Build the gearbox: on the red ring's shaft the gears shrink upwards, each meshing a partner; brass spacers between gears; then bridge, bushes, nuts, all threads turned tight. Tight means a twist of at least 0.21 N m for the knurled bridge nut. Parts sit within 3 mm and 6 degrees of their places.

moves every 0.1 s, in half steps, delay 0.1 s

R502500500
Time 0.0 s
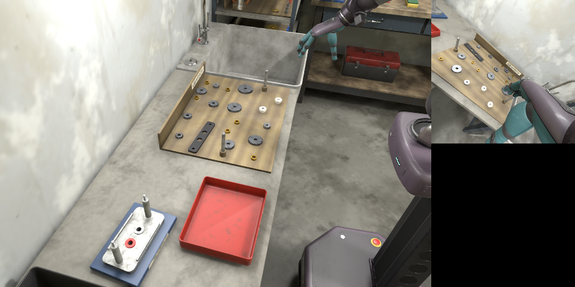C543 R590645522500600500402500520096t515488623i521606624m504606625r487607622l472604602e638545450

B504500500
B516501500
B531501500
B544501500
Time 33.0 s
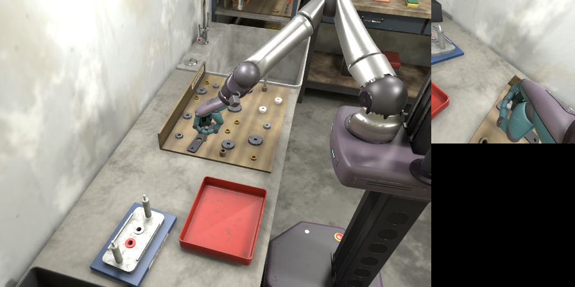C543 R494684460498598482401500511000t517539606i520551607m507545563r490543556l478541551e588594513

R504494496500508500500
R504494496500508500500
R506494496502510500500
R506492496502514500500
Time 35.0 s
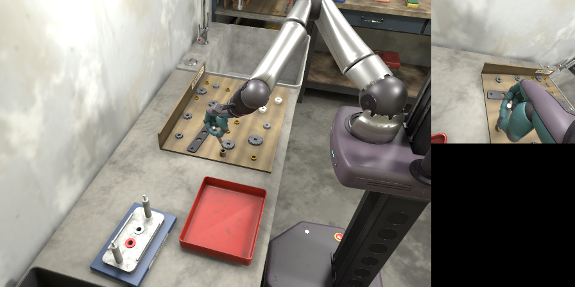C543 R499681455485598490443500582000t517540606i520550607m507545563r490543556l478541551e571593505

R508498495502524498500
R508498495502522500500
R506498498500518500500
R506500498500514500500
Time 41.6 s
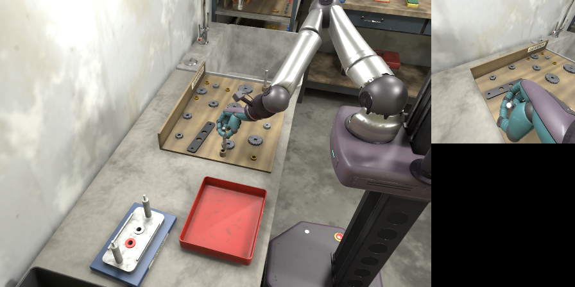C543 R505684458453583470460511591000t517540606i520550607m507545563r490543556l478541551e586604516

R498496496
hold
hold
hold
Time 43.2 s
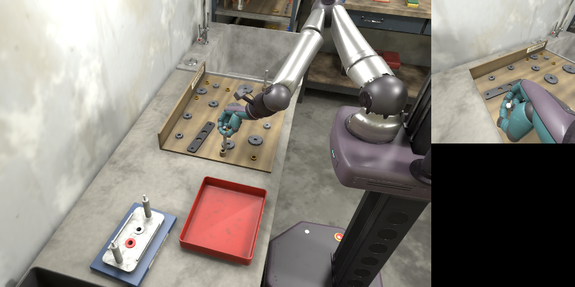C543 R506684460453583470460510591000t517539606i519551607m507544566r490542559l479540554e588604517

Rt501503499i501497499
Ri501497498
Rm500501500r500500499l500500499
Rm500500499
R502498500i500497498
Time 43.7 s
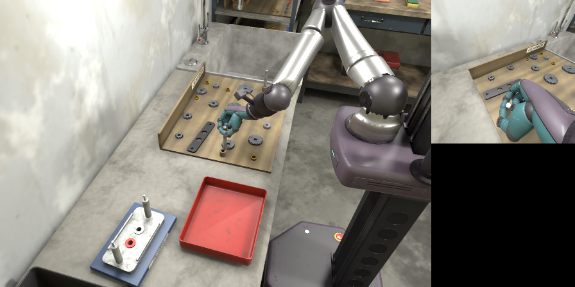C543 R506684460453583470460510591000t518539606i520551607m507544566r490542559l478540553e589604517

R502496500
R502492500
R502492498l500501500
R504490498r500501499
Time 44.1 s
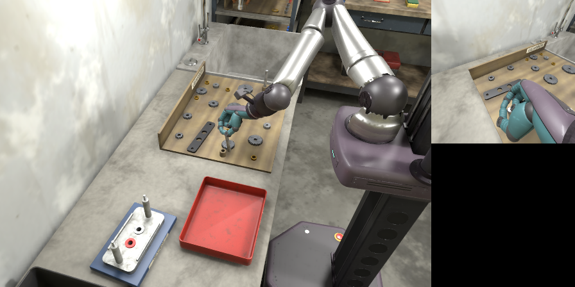C543 R506683460453583470460510591000t518539606i519550607m507544565r490542558l478541553e589604517

R502492498t501504498i501496498m500501499l500501499
Rt501505498r500501499
R502496500m500501498r500501499
Rt500505498r500500499l500500499
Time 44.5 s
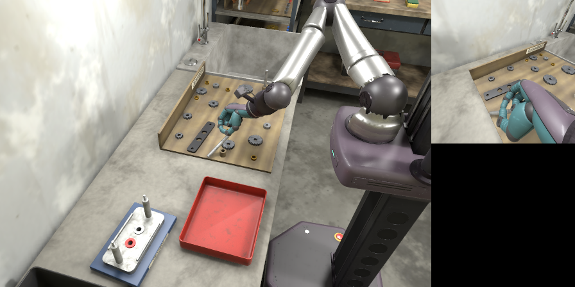C543 R506682460453583470460511591000t518540606i520550607m507545564r490543557l478542552e589603516

Rr500500499
Rt500504498m500500499r499500498
Rt500502499i500498499m500499501r499500500l501500501
Rt500501499i500499499m500499503r500499502l501499502
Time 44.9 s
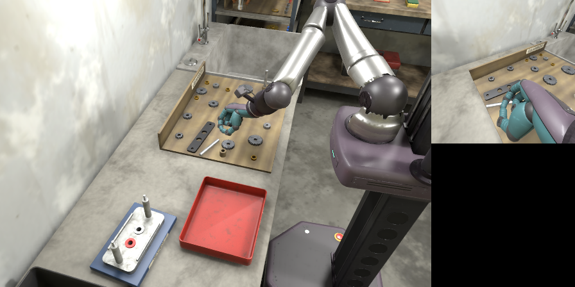C543 R506682460453583470460511591000t517540606i520550608m507545563r490543556l478542551e590603516

Rm500499504r500499503
Rr500499503l501499502
Rm500500502
hold
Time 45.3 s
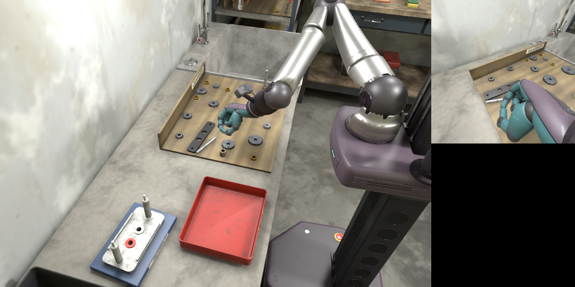C543 R506682460453583470460510591000t517539606i520551608m507544567r490541560l479540554e590603516

Rl500500501
hold
Rt501497505i499505507m500500501
Rt499483515i496524517m500500503r500500501
Rt499464518i496544517m499499505r500499503l501500502
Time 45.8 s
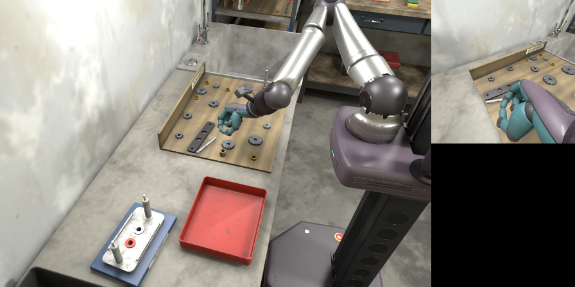C543 R506682460453583470460510591003t517534613i518560618m507544569r490541560l478540555e590603516

Rt497456510i498545506m499500505r500498504l500500502
Rt500470503m500500504
Rt499485499i500510497r500500502l500500502
Rt500494498r500500502
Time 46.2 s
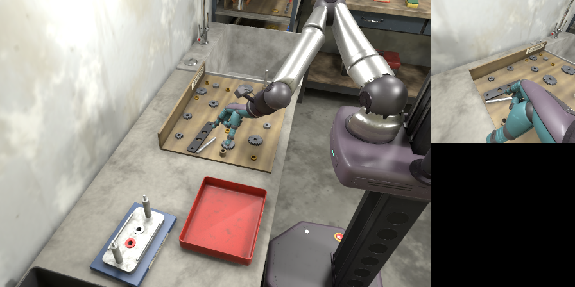C543 R506682460453583470460510591066t516491624i516601625m506544574r490540564l478540557e590603516

hold
Rr500500501l501500501
hold
Rt500499500l500499501
Rl500499501
hold
Rt500500501
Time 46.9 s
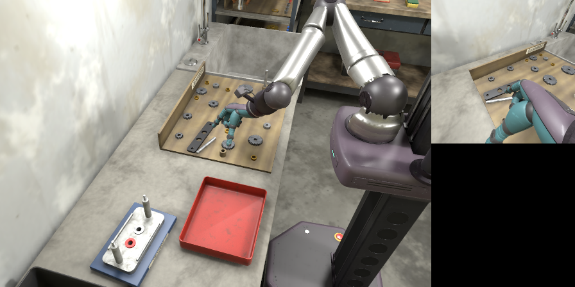C543 R506682460453583470460510591071t515487623i515603624m506544574r490540566l478539559e590603516

Rt500509502i500496501
R496502502507496491500t500515502i500488501
R490508507515490483500i500489500
R484510507523486476500t500510500i500492499
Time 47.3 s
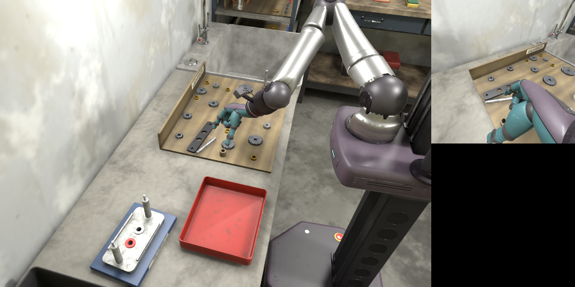C543 R505683460457586472459509591052t516501625i515591626m506544574r490540566l478539560e587600515

R485512509524484474500t500509499i500491499
R487512509524484472500t500511500i500488500
R487512509524484472500t500511500i500488500
R485512509524486474500t500511500i500488500e454482473
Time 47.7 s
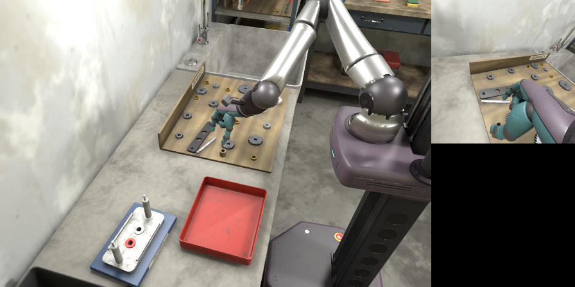C543 R503686463475595483451503587033t516513625i515579625m506544575r490540566l478539560e579594509

R485512509524486474500t500509500i500488500
R485514509522484474500t500509500i500489500
R487514509522484472500t500509500i500495500
R487514509524484474500t500500499i500498500
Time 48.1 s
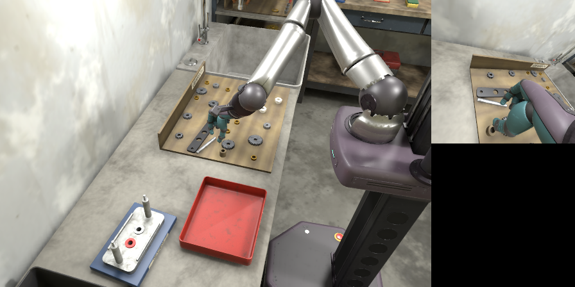C543 R501689465492600495442499582015t516525625i515566625m507544574r490540566l478539560e571592504

R487514509524486474500t500505499i501493499m500500498r500501499l501500499
R485514509524486474500t500501500i500499500m499500500r500501500l501500500
R485514509524486474500t500506499i500496499m500500499r500500499l500500499
R486514507524484474500t499502500i499502500m500500501r500500501l500500501e454512469
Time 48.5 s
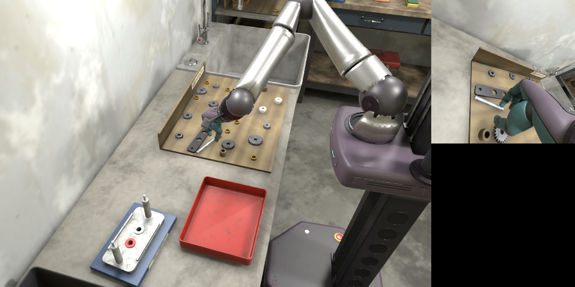C543 R498692467509599511435497576010t516528624i516563625m506544574r490540566l479539559e562591498

R486514507524484474500t500502500i500498500r500500501l500500501
R487516509524484472500t500504499i500495499m500500498r500500498l500500499
R487516509524484472500t500500501i500502500m499500500r500500499l501500500
R487518509522484474500t500499501m500500501r500500501l501500500
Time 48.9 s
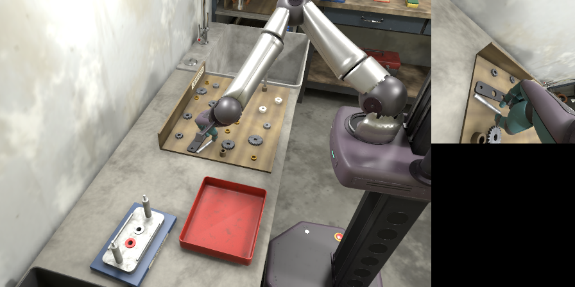C543 R496694469523593527427498568006t515531624i516560624m506544573r490540565l479539559e554594492

R489518509523486476500r500500501l500500501
R492518507517490483500
R496520502
R500520500
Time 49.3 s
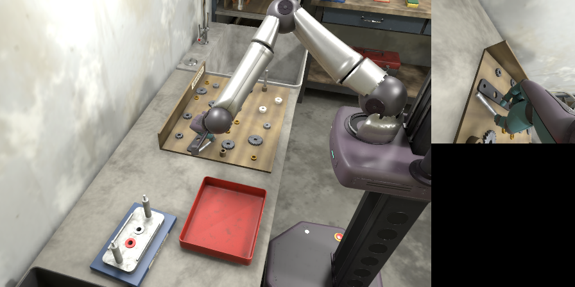C543 R494698471532587539422500563010t515530625i516564625m506544575r490540566l479539560e548597487

R502516500
R502508500
hold
hold
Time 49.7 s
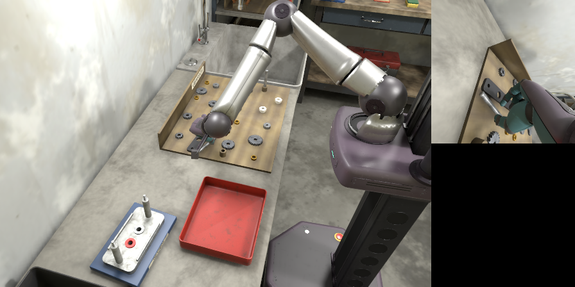C543 R494700471532587539422500563010t515530625i516564625m506544575r490540566l478539560e547598487

hold
R504504502
R506508504
R506510504
R504510502
R504510500
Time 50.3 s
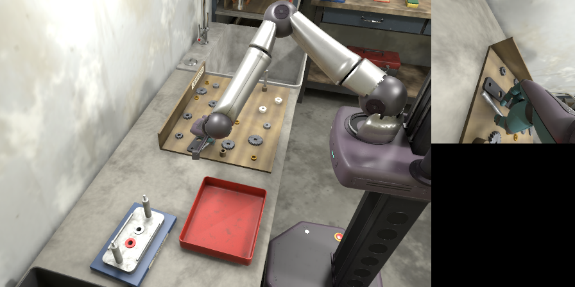C543 R495702472532587539422500563010t515530625i516564625m506544575r490540566l478539560e547599487

R502508500
R502508500
R502506500
R502506500
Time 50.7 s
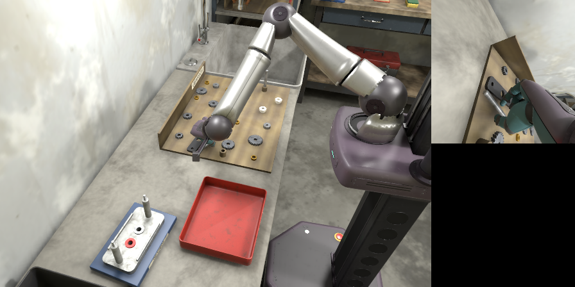C543 R495704471531587539422500563010t515530625i516564625m506544575r490540566l478539560e546600487

hold
R502504500
hold
R502502500e498510504
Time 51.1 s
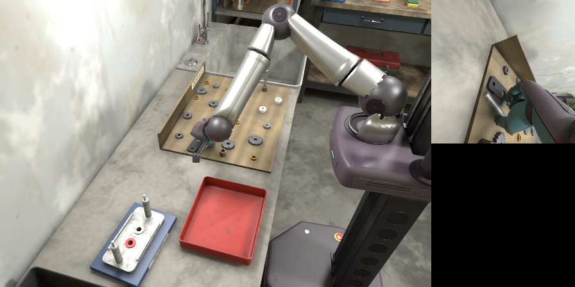C543 R495704471531587539422500563010t515530625i516564625m506544575r490540566l478539560e546601487

R502502500
R502504500
hold
R502498500
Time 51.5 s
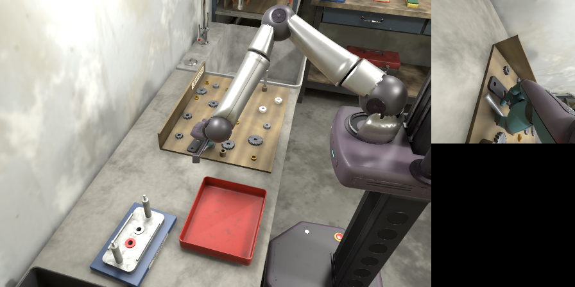C543 R495705471531587539422500563010t514530625i515564625m506544575r490540566l478539560e546602487

R502498502
Rt501499500
hold
hold
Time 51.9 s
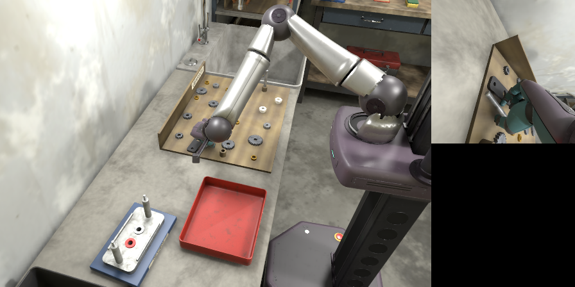C543 R495705471532587539422500563010t515529625i516564625m506544575r490540566l478539560e546601487

hold
Rt500505500i500497501
R502500500
Rt500506500i500495500
Rt500505500i501493500
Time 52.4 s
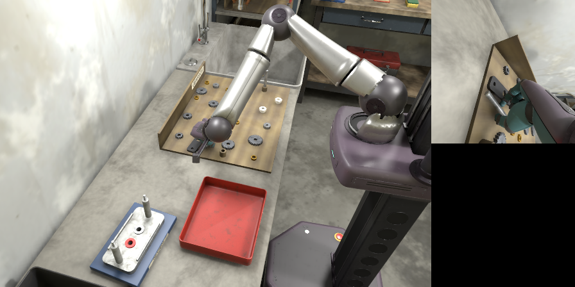C543 R495705471531587539422500563005t515533625i515563626m506544575r490540566l478539560e546601487

Rt500505500i501493500
Rt500505500i501492500
Rt500504498i501492497
Rt501510496i502487495m500500497r500500498l500500498
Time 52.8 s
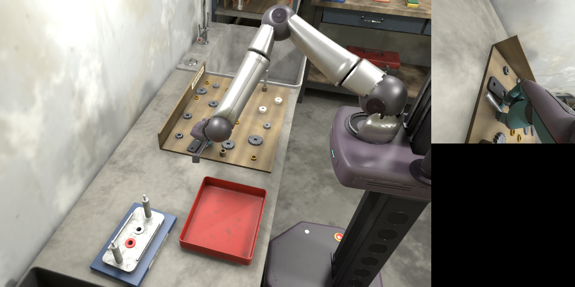C543 R495704471531587539422500563000t515536625i515559627m506544575r490540566l478539560e546601487

Rt502516494i503483493r500500497l501500497
Rt502517494m500500497r500500497
Ri503483493m500500497r500500497l501501497
R502498500m500500497r500500497
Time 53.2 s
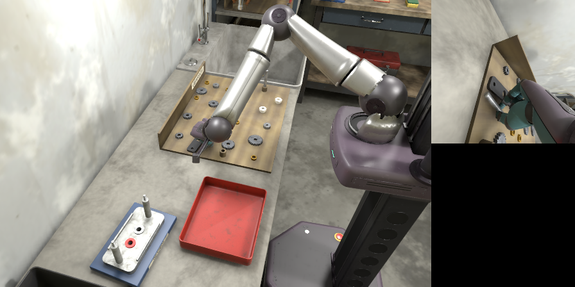C543 R495705471531587539422500563000t515537624i516557626m506544571r490540562l479539556e546601487

R502494500m500500497r500500497l500500498
R502488500i503484494m500500497r500500497l500500498
R502480500t502511497i502490497m500500497l500501498
R504476500t502503499i501495499m500500497r500501498l500501498
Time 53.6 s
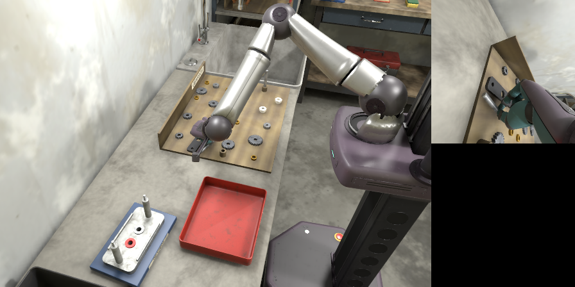C543 R495703471531587539422500563000t514543623i517552624m507544567r490540559l479540553e546600487

R502470500m500501498l500501499
R502466500t500497502i499502501m500500502r500501502l500500502
R502470500t501501501i500499500m500499509r500500508l500498507
Rt501503501i500498500
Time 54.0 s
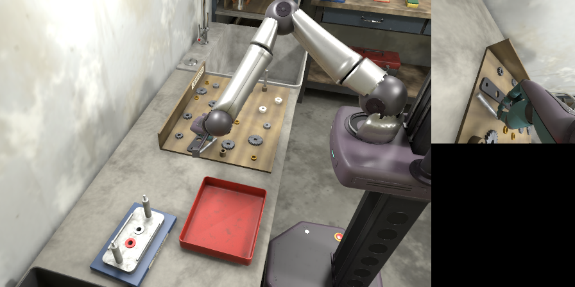C543 R495697471531587539422500563000t514540624i517553625m507543569r490541561l478540556e548596487

R502492502t501504499i500496499
Rt501510496i501490496m500500499r500500499l501500499
R502498500t502513495i503486495m500500497
Rt501508498i501495499r500500498
Rt500488502i498517503m500500499l500500499
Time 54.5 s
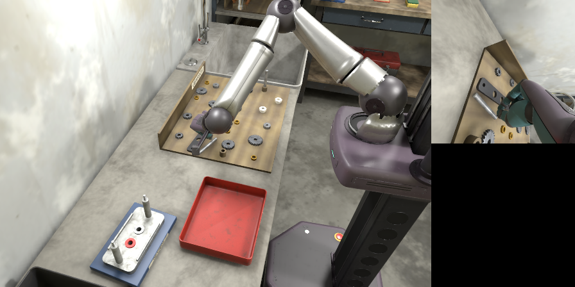C543 R495697471531587539422500563000t515542624i518551626m507543571r490540564l479539558e549595487

Rt499464503i497538502m500500502r499500500
Rt500454500i498550497m500500503r500500502l500500501
Rt502464497r500500502l500500502
Rt501477496i500519496r500500502
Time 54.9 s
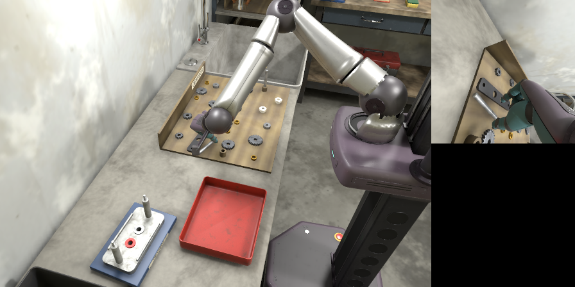C543 R495697471531587539422500563049t514504627i515592627m507543573r490540565l479539558e549595487

Ri500509497l500500501
hold
hold
hold
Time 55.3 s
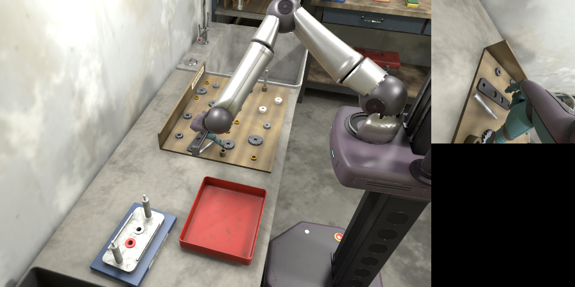C543 R495697471531587539422500563071t515488623i515605624m507543574r490540566l478539559e549595487

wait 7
R504500502494500504500t500504501i500497501
R506500504489498509500t500516501i500482498
R509500507485498513500t500516500i500482497
R508500505483498513500t500512496i500485490
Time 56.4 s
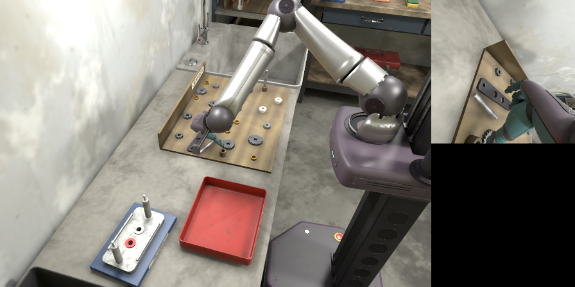C543 R495697471529589535422500563054t515498625i515592624m507543574r490540566l478539559e552594490

R506500506483498513500t500509490i501488485
R506500506483500513500t501511484i502490488
R508500505483500513500t501510487i502490494
R508500505483498513500t501512492i501491499
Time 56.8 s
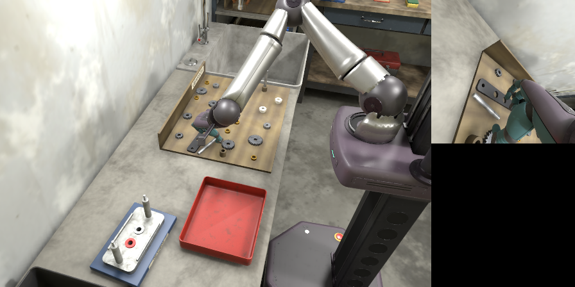C543 R496697472521594526422500562031t516514611i516575608m507543574r490540566l478539559e558593495

R508500505485498513500t500510497i500495500
R506500506485498513500t501511499i500495500
R508500505483500513500t500499500i500499499
R508500505483500513500t500498499i501496498m500500499r500500499l501500499e540508533
